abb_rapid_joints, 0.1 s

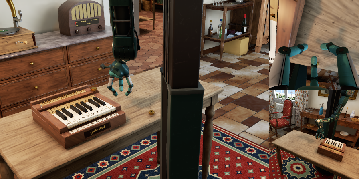R joints 97 11 76 32 -105 58, 90 -342 98, -4 -7 -100, -88 -47 7, 42, tips 0 -29 152, 26 15 153, -26 15 153. Torso joints 835. Base. Camera 93 971 680, -5 -92 -40, -100 6 -3
MoveAbsJ [96.9,11.3,75.7,31.5,-105.5,57.5], vmax, fine, tool0;
g_MoveTo 42.1;
Set_thumb [0.0,-29.1,152.1];
Set_index [25.5,14.7,152.6];
Set_middle [-25.6,14.8,152.9];
Set_torso [835.4];
Set_base [0.0,0.0,0.0];

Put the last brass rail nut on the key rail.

MoveAbsJ [97.6,12.3,71.4,21.5,-110.1,36.6], vmax, fine, tool0;
g_MoveTo 42.5;
Set_thumb [0.0,-29.2,152.1];
Set_index [25.0,14.9,152.5];
Set_middle [-25.6,15.0,152.3];
